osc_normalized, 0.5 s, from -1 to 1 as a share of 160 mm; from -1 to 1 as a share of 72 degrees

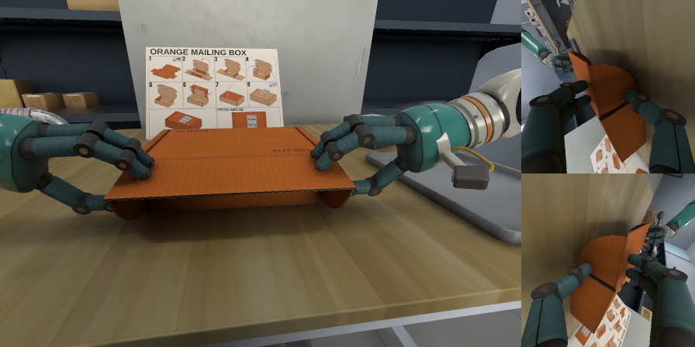R 458 -133 58, 17 88 -43, -33 47 82, 50, tips 0 -33 145, 12 35 147, -12 33 146. L 455 118 56, 16 -89 -42, 33 45 -83, 51, tips 0 34 145, 12 -36 148, -12 -33 147. Base. Head -6 22. Camera 181 -10 175, 92 -10 -37, -10 -99 0

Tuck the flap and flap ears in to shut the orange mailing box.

[-0.017, -0.023, 0.014, -0.116, 0.021, -0.039, 0.22, 0.000, -0.013, 0.004, 0.000, -0.008, -0.005, 0.000, 0.000, 0.000, -0.012, 0.024, 0.009, 0.125, 0.023, 0.046, 0.43, 0.000, 0.000, 0.000, 0.000, 0.015, -0.009, 0.000, 0.000, 0.000, 0.000, 0.000, 0.000, 0.000, 0.000]
